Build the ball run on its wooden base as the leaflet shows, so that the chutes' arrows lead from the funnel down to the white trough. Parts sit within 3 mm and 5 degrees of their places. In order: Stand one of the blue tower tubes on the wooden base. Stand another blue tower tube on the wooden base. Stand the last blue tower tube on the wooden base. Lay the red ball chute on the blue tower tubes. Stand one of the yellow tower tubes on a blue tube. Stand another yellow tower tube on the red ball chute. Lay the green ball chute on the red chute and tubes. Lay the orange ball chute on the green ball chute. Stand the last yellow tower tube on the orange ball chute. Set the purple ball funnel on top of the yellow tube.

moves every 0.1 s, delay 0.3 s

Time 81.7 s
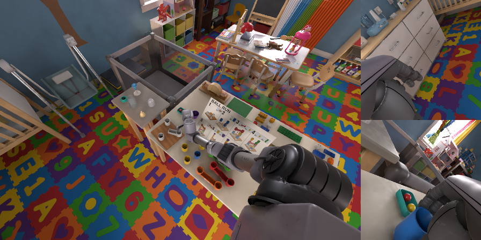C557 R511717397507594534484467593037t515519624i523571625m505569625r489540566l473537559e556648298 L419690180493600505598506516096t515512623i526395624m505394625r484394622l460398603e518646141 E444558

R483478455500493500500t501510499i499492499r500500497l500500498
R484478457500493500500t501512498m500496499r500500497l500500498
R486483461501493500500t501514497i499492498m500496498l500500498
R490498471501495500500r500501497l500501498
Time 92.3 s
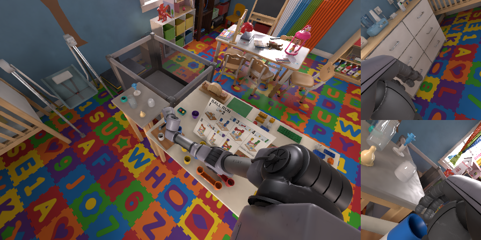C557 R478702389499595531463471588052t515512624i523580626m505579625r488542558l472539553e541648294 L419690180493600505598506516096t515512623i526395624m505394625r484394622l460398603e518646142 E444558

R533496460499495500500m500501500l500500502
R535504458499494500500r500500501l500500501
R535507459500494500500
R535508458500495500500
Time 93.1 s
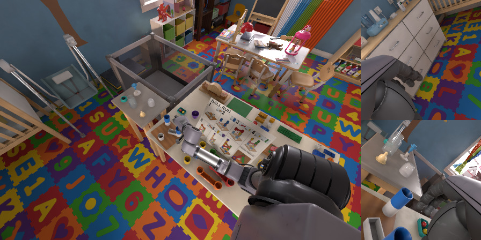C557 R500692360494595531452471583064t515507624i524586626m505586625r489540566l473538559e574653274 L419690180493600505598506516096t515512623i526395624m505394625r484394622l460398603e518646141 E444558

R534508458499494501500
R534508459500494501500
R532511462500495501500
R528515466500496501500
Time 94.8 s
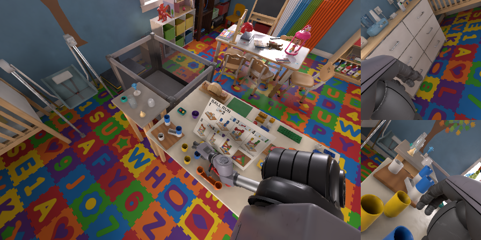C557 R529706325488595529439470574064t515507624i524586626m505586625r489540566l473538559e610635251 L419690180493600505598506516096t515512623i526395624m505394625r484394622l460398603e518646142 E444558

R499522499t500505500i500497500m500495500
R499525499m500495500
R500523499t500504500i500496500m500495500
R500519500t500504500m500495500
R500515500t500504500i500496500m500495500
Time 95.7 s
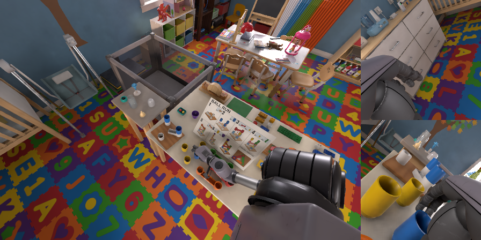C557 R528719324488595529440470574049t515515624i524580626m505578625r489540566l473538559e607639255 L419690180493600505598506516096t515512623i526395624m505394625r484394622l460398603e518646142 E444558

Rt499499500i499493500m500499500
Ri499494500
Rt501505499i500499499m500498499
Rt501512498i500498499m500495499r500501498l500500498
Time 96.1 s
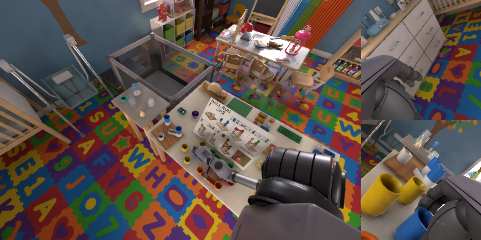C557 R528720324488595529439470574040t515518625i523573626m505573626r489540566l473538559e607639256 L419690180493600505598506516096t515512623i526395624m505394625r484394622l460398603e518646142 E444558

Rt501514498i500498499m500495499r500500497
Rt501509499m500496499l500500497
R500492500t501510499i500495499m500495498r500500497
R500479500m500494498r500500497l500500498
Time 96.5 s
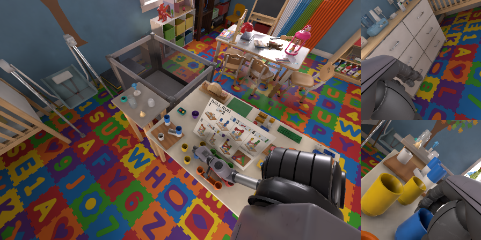C557 R528720324488595529439470574039t515517624i523571625m505572625r489540566l473538559e607639256 L419690180493600505598506516096t515512623i526395624m505394625r484394622l460398603e518646142 E444558

R499465501t501511498i500494499m500494498l500500498
R496455503501499500500t501512498m500494499r500500497l500500498
R486455508501498500500t501514497i499493499m500493498l500501498
R474463515500496499500t501515497m500492498r500501497l500501498
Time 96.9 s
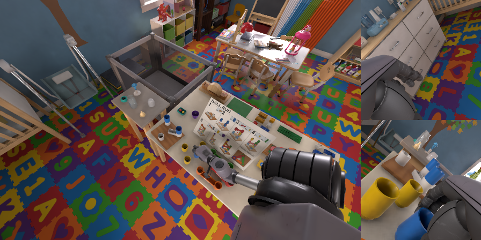C557 R529717324488595529439470574037t515519624i523571625m505571625r489540562l473538556e608638254 L419690180493600505598506516096t515512623i526395624m505394625r484394622l460398603e518646141 E444558

R462476520500495499500l500501498
R455488522500493499500r500501498l500501498
R454497524500493498500
R453500525500493498500
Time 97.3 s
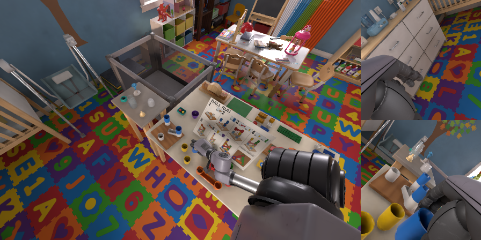C557 R525700327487595529438470572036t515519624i523571625m505571625r489540559l473538554e607638251 L419690180493600505598506516096t515512623i526395624m505394625r484394622l460398603e518646141 E444558

R453500525500493499500r500502499l500501499
R453500525500492499500
R453500526500492499500
R453500526500493500500
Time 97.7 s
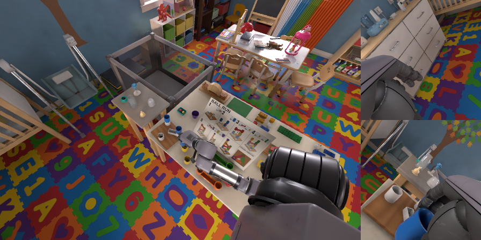C557 R503695338486595526429471565036t515519624i523571625m505571625r488541556l472539551e589649258 L419690180493600505598506516096t515512623i526395624m505394625r484394622l460398603e518646142 E444558

R454500525499493500500
R458500522499494499500
R465505519500495499500
R477514512500496500500
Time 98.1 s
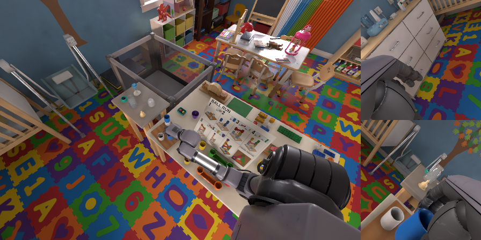C557 R482695350483596524422472556036t515520624i523571625m505571625r488543555l472540551e569654270 L419690180493600505598506516096t515512623i526395624m505394625r484394622l460398603e518646142 E444558

R489516506
hold
hold
hold
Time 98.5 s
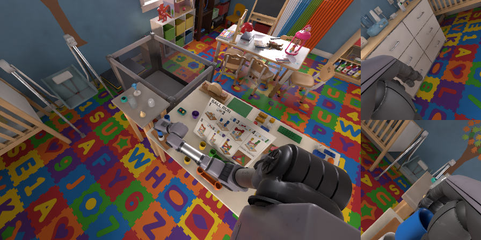C557 R468698357482596522418473550036t515520624i523571625m505571625r488543555l472540551e554654279 L419690180493600505598506516096t515512623i526395624m505394625r484394622l460398603e518646142 E444558

hold
hold
R500507500499500499500
R500513500498500497500
R500515500
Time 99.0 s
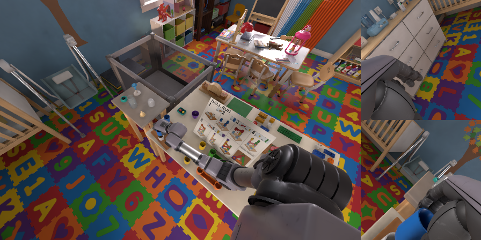C557 R467700358482596522418473550036t515520624i523571625m505571625r488543555l472540551e553654279 L419690180493600505598506516096t515512623i526395624m505394625r484394622l460398603e518646142 E444558

R500514499
R500512499
R500509500
R500505501
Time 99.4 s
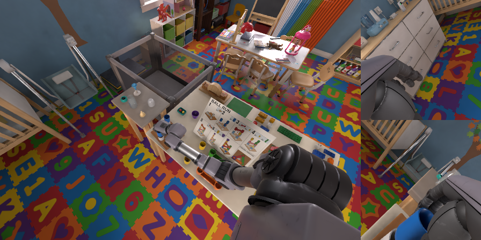C557 R467705358485597520417476550036t515520624i523571625m505571625r488543555l472540551e551653280 L419690180493600505598506516096t515512623i526395624m505394625r484394622l460398603e518646142 E444558

hold
R500501500
hold
Rt500511498i500495499m500494498
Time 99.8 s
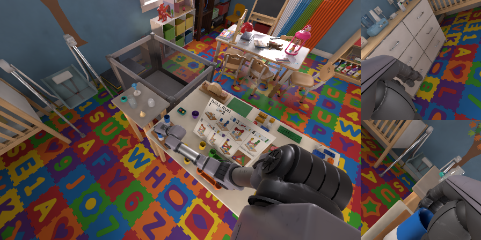C557 R467709358485597520417476550036t515520624i523571625m505571625r488543555l472540551e550653280 L419690180493600505598506516096t515512623i526395624m505394625r484394622l460398603e518646142 E444558

Rt500504500i500498500m500498500
R500500500t500499500i500501500m500501500
hold
Ri500501500m500501500
R500498500t500499500i500501500m500501500
R500495500t500497500i500503500m500503500
R500487500t500493500i501508500m500507500r500499503l500499502
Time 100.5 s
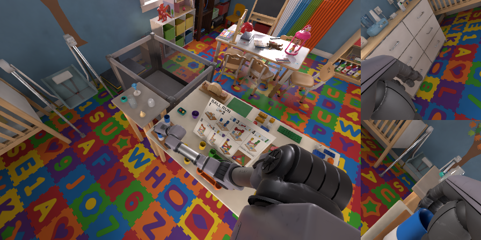C557 R467709358485597520417476550039t515518624i523572626m505572625r488543555l472540551e550653280 L419690180493600505598506516096t515512623i526395624m505394625r484394622l460398603e518646142 E444558

R502479500500501500500t500493500i501509500m500509500r500497506l500499504
R512474497498506500500t500496500r500497506l500499504
R523473493496511500500t500499500r500498506l500499505
R532479489495515501500r500500505l500499504
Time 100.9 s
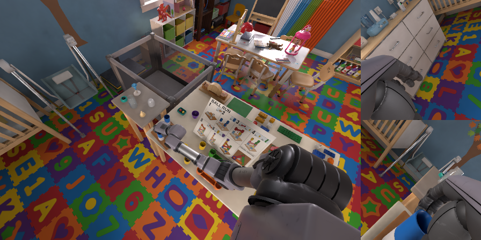C557 R467706358485597520417476550046t515515624i523575626m505575625r488543556l472540551e551653280 L419690180493600505598506516096t515512623i526395624m505394625r484394622l460398603e518646142 E444558

R535487489495517501500r500500504l500499504
R536491489494518500500
R537491489494519499500
R537491489495519499500
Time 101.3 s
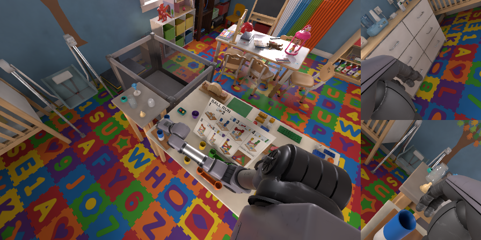C557 R474696356486597518423478560056t515511624i524582626m505582625r489540563l473539556e559654276 L419690180493600505598506516096t515512623i526395624m505394625r484394622l460398603e518646141 E444558

R537492488495519499500
R536494487495519499500
R535495485495519499500
R534497483495518499500
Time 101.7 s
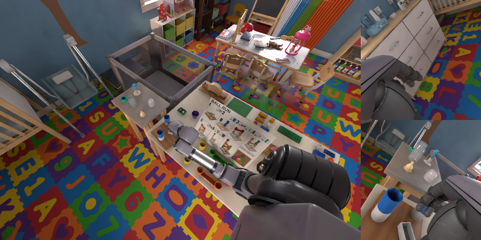C557 R492691350491599513446484582056t515511624i524582626m505582625r489540566l473538559e570654269 L419690180493600505598506516096t515512623i526395624m505394625r484394622l460398603e518646141 E444558

R534499482496519498500
R534501481496519498500
R533503479496519498500
R533505477496519497500
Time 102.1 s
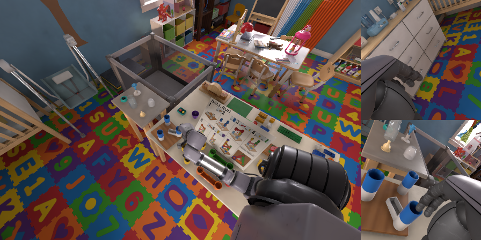C557 R507689343494600508471491595056t515511624i524582626m505582625r489540566l473538559e579652263 L419690180493600505598506516096t515512623i526395624m505394625r484394622l460398603e518646141 E444558

R532507476496518497500
R531508475496518497500
R531510474496519497500
R529512472497519497500
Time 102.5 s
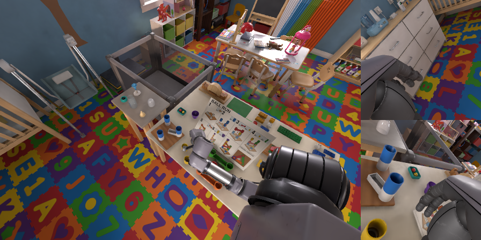C557 R522689334499600503499497600056t515511624i524582626m505582625r489540566l473538559e584650254 L419690180493600505598506516096t515512623i526395624m505394625r484394622l460398603e518646141 E444558

R530513470497519496500
R530513470497519496500
R530513471497518496500
R529513471498518496500
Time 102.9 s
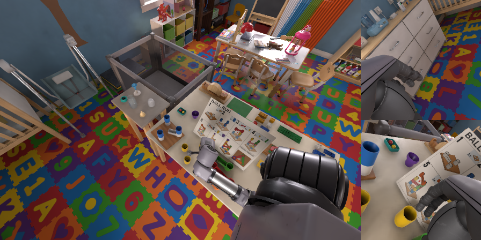C557 R535694322502600498527502596056t515511624i524582626m505582625r489540566l473538559e587647242 L419690180493600505598506516096t515512623i526395624m505394625r484394622l460398603e518646142 E444558

R530513471498518495500
R530514470498519495500
R529514471498518495500
R525513476498515496500
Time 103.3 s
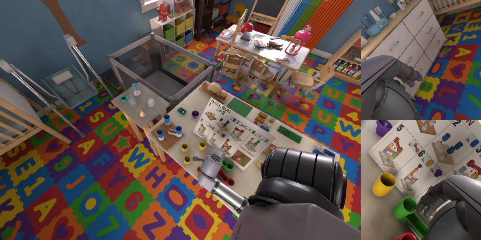C557 R548699309506600493552503585056t515511624i524582626m505582625r489540566l473538559e588643232 L419690180493600505598506516096t515512623i526395624m505394625r484394622l460398603e518646142 E444558

R520513481498512497500
R511508489499507498500
hold
R500500500
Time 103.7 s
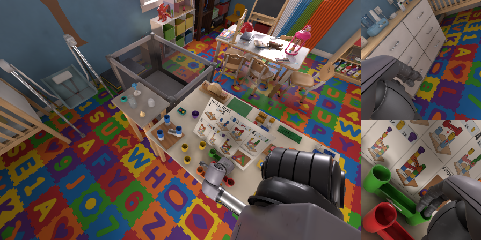C557 R559704298510599488571501570056t515511624i524582626m505582625r489540566l473538559e590639226 L419690180493600505598506516096t515512623i526395624m505394625r484394622l460398603e518646142 E444558

hold
hold
hold
R500512502t500504500i500497500m500496500
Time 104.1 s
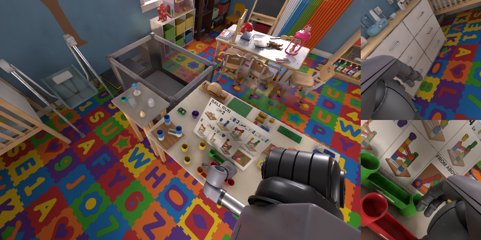C557 R563707294511598486577500564056t515511624i524582626m505582625r489540566l473538559e591638225 L419690180493600505598506516096t515512623i526395624m505394625r484394622l460398603e518646142 E444558

R500524503500499500500t500505500i500495500m500495500
R499527502t500505500m500495500
R499525500500499500500t500504500i500495500m500495500
R500522500t500504500i499495500m500495500
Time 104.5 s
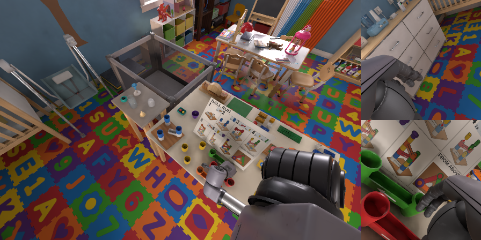C557 R563710294512598486577500564053t515513624i524581626m505581625r489540566l473538559e591639226 L419690180493600505598506516096t515512623i526395624m505394625r484394622l460398603e518646142 E444558

R500516500t500504500i499494500m500495500
R500509501t500504500i499494500m500495500
Rt500504500i499494500m500495500
Rt500504500i499494500m500495500
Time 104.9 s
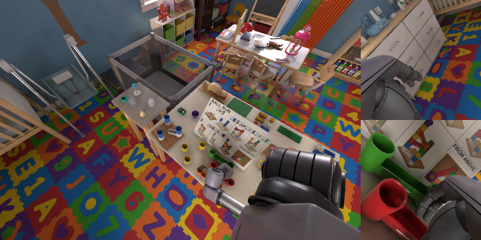C557 R563721294512598486576500565041t515518624i523574626m505574625r489540566l473538559e590641229 L419690180493600505598506516096t515512623i526395624m505394625r484394622l460398603e518646142 E444558

Rt500505500i499494500m500495500
Rt500505500i499494500m500495500
Rt500500499i500499500m500495500
Rt500505499i500496499m500498499
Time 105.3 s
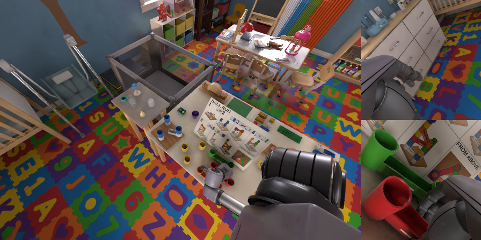C557 R563722295512598486576500565030t515522625i522567626m505568625r489540566l473538559e589642230 L419690180493600505598506516096t515512623i526395624m505394625r484394622l460398603e518646142 E444558

Rt501514497i499493498m500496498r500500498l500500499
Rt502522495i499490497m500493497r500500497l500500497
Rt502523494i499489496m500492496
R500492500i499488496m500490496r500500497
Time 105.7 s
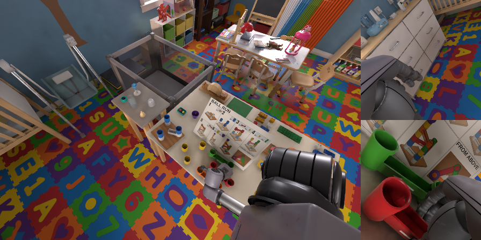C557 R563722295512598486576500565028t515522624i522565626m505565626r489540566l473538559e590641230 L419690180493600505598506516096t515512623i526395624m505394625r484394622l460398603e518646142 E444558

R499477500r500500497l500500498
R492468506500497500500m500491497l500500498
R480467517501492501500r500500497l500500498
R467471526501488501500t503522494l500501498
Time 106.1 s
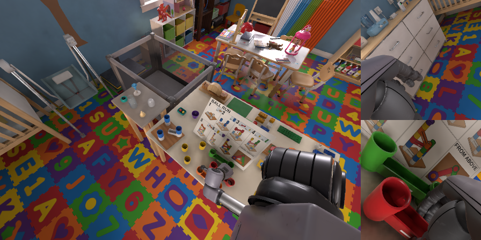C557 R563719295512598486576500565026t514524624i522565625m505565625r489540562l473538556e590641230 L419690180493600505598506516096t515512623i526395624m505394625r484394622l460398603e518646142 E444558

R461480531501486500500
R458486533500485500500r500501498l500501498
R458487535501484501500
R458488534501484501500
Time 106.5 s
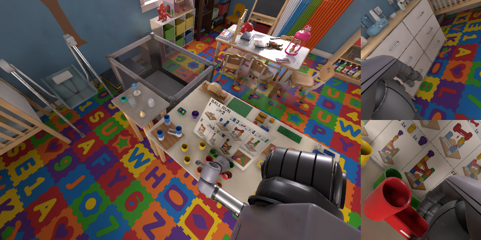C557 R556707301512599489569500573026t514524624i522565625m505565625r489540559l473538554e587642230 L419690180493600505598506516096t515512623i526395624m505394625r484394622l460398603e518646141 E444558

R458488534501484500500r500501499l500501499
R458487534501485500500
R458487534500485501500
R458487534500484500500r500501499
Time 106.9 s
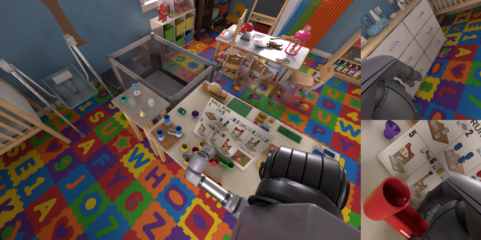C557 R538702316514599492550500587026t514524624i522565625m505565625r488541557l472539552e576650239 L419690180493600505598506516096t515512623i526395624m505394625r484394622l460398603e518646142 E444558

R457487535501484500500
R458488533501485500500
R459487533500484500500
R458487534500484500500
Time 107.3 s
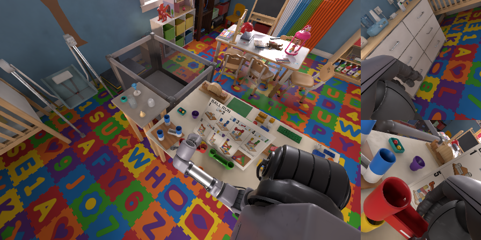C557 R517696333516599497526499597026t515524624i522565625m505565625r488542556l472540551e563654252 L419690180493600505598506516096t515512623i526395624m505394625r484394622l460398603e518646142 E444558

R458487534501484500500
R459487533501485499500
R460488532500485499500
R467495527500488499500
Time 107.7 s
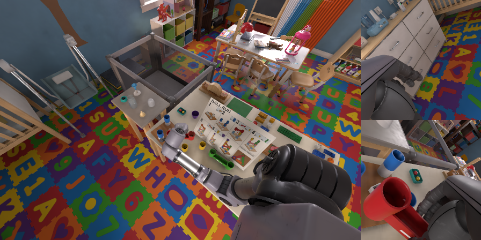C557 R499690348517599501502499600026t515524624i522565625m505565625r488543556l472540551e551655266 L419690180493600505598506516096t515512623i526395624m505394625r484394622l460398603e518646142 E444558

R478507518500492500500
R488513509500495501500
hold
hold
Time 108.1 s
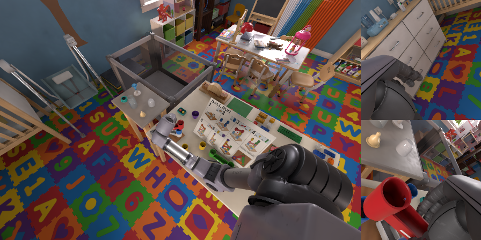C557 R484687361519598504483499599026t515524624i522565625m505565625r488543556l472540551e539652278 L419690180493600505598506516096t515512623i526395624m505394625r484394622l460398603e518646141 E444558

hold
hold
hold
hold
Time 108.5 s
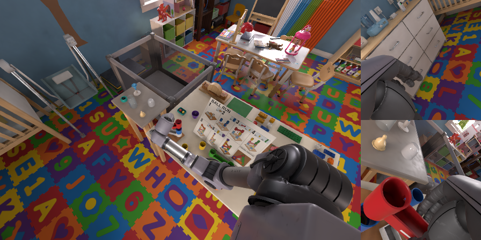C557 R482690362518598505480499598026t515524624i522565625m505565625r488543556l472540551e537651280 L419690180493600505598506516096t515512623i526395624m505394625r484394622l460398603e518646142 E444558

R500501499
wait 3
R501506500
R501512500500501500500
R501515500
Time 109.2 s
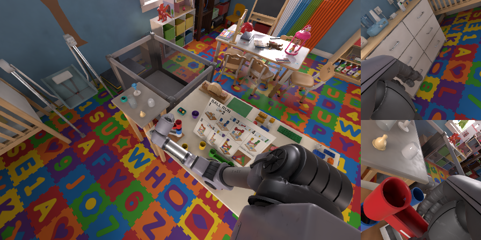C557 R482690362518598505480499598026t515524624i522565625m505565625r488543556l472540551e537651280 L419690180493600505598506516096t515512623i526395624m505394625r484394622l460398603e518646142 E444558

R500513500
R500511500
R500509500t504522494
R500505500
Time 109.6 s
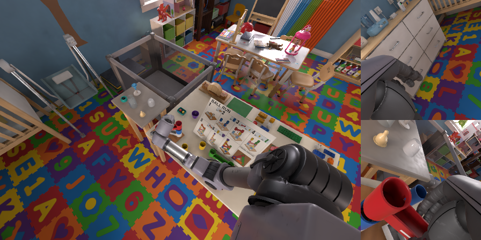C557 R482694362518598505481499598026t515524624i522565625m505565625r488543556l472540551e538652280 L419690180493600505598506516096t515512623i526395624m505394625r484394622l460398603e518646142 E444558

hold
hold
hold
Rt502511498i499494499m500495499
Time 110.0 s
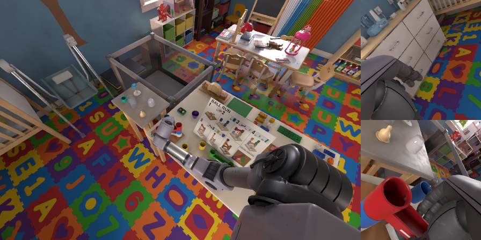C557 R482698362518598505481499598026t515524624i522565625m505565625r488543556l472540551e538652279 L419690180493600505598506516096t515512623i526395624m505394625r484394622l460398603e518646142 E444558

Rt499500500i500499500m500499500
R500499500t500499500i500501500m500501500
hold
R500499500t501500500i500501500m500501500
R500496500i500501500m500501500
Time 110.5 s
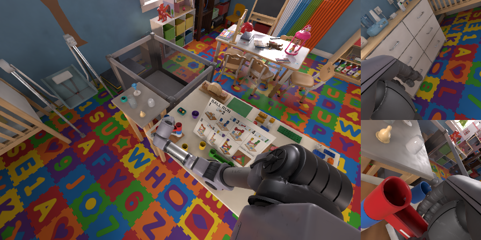C557 R482698362518598505481499598027t515523625i522565626m505565626r488543556l472540551e538652279 L419690180493600505598506516096t515512623i526395624m505394625r484394622l460398603e518646142 E444558

R500487500t500496500i501505500m500505500
R501479499500499500500t500492499i501510499m500509499r500498505l500499504
R505474496500495501500t499490500i501512500m500512500r500499505
R509473492500489502500t500490500i501512500m500512500r500500506l500499505
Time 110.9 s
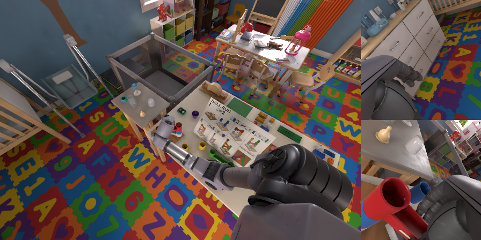C557 R482697362518598505481499598030t516521625i522567626m505567626r488543556l472540551e538652279 L419690180493600505598506516096t515512623i526395624m505394625r484394622l460398603e518646142 E444558

R513482488501485503500t500490500i501511500m500511500r500499505l500499504
R515493487502483504500t500494500r500499505l500499504
R516499487502482504500t500498500m500504500
R516501486502481504500
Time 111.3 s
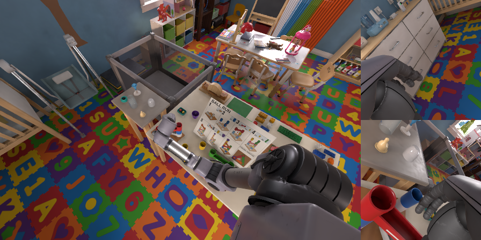C557 R484687360515599506473498596052t515512625i523579626m505579625r488542561l473539555e542653278 L419690180493600505598506516096t515512623i526395624m505394625r484394622l460398603e518646141 E444558

R515501486502481504500
R515501486502482503500
R515501487503482503500
R515501487504481503500
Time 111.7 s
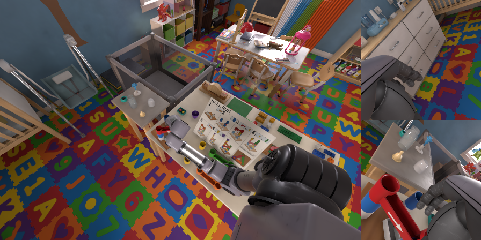C557 R489685355508599512452493587064t515507625i524586625m505586625r489541566l473538559e558655274 L419690180493600505598506516096t515512623i526395624m505394625r484394622l460398603e518646141 E444558

R515502487504482503500
R515502487504483502500
R515504486504482502500
R515507486504482502500
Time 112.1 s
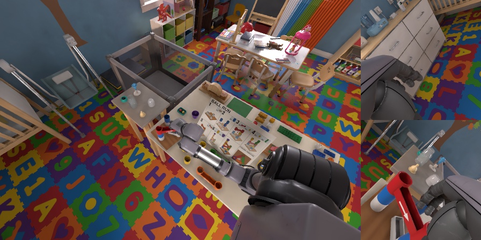C557 R495685349500598518430487570064t515507625i524586625m505586625r489541566l473538559e577652273 L419690180493600505598506516096t515512623i526395624m505394625r484394622l460398603e518646141 E444558

R515511487505482502500
R515517487506482501500
R514527488505485501500
R511536490504487501500
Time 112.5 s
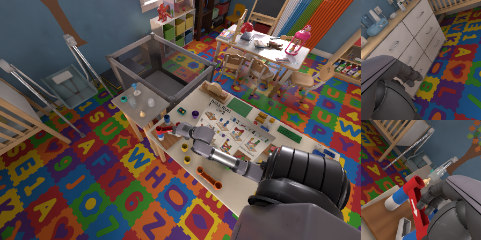C557 R502687343491597523414481548064t515507625i524586625m505586625r489541566l473538559e594646274 L419690180493600505598506516096t515512623i526395624m505394625r484394622l460398603e518646141 E444558

R507537493503492500500
R503531497501496500500
R500517499
R500506501500500500500
